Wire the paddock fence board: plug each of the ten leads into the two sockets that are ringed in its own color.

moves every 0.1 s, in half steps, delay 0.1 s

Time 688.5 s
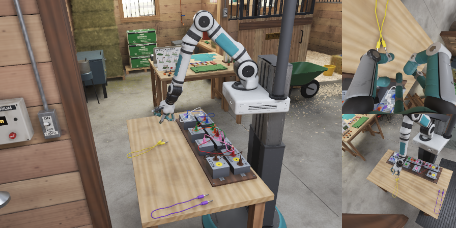C525 R474680619462587533519473594046t500469646i526492609m518525646r482525647l474492608e540531601

R478538484533514490500
R480540485529516487500
R482540488526520484500
R484540489521524484500
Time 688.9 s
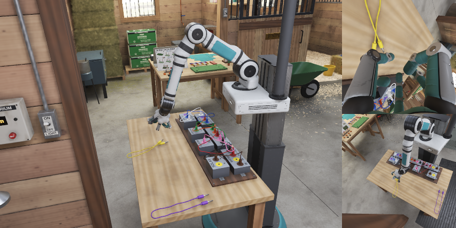C525 R468690616477578558526447581046t500469646i526492609m518525646r482525647l474492608e526549587

R485540491514526483500
R489538494509528481500
R490536498505530481500
R492534497501532482500
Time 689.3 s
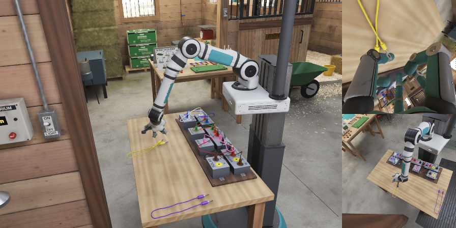C525 R466698614498575567532437571046t500469646i526492609m518525646r482525647l474492608e520561583

R495532498495532483500
R496530502490530482500
R497528503486528482500
R497526503485526485500
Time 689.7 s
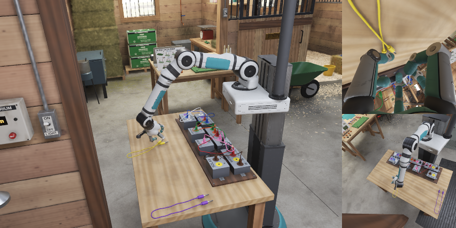C525 R465705614524576561539435565046t500469646i526492609m518525646r482525647l474492608e514576585

R499514503490516491500
hold
R503498501
R503498503500500500500
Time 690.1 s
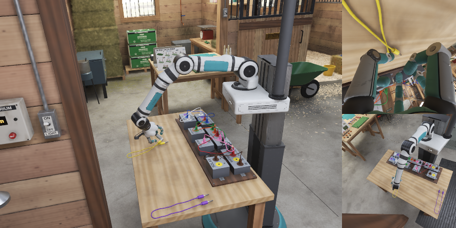C525 R465708613534577553542437565046t500469646i526492609m518525646r482525647l474492608e512584589

hold
Rt500511500m502503500r497503500
Rt500515501
Rt500524492r498503500
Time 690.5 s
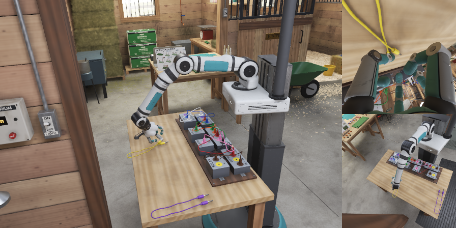C525 R465708614534577553542437565044t500474647i526492609m519526646r481526647l474492608e512584589

Rt500531480
Rt500530475
Rt500524478
Rt500519481
